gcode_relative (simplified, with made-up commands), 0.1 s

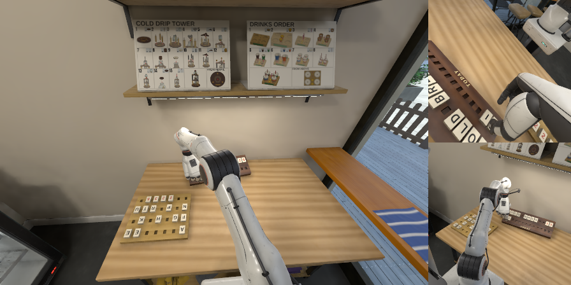R 695 212 100, 37 7 -93, -85 -39 -36, 27, tips 22 32 176, 22 99 178, 9 62 99, -14 58 87, -31 58 79. Base. Camera 31 151 805, 82 -6 -57, -7 -100 0

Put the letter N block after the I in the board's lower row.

G91 G1 X-11.1 Y4.9 Z2.1 A-3.2 B0.9 C9.1 S26.5
M100 (thumb) -0.2 1.2 0.0
M100 (ring) 0.0 0.1 1.3
M100 (little) -0.1 -0.1 1.2
